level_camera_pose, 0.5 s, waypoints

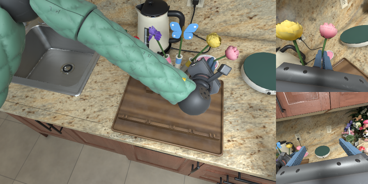R 419 278 95, 34 7 94, 94 -7 -34, 110. L 226 477 416, 49 24 84, 56 65 -51, 5. Camera 631, -6 84 54, 100 7 0
R605570274534507594594493466110 L557619354549524584556565449005

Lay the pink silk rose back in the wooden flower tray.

L559617353549523584556565449006
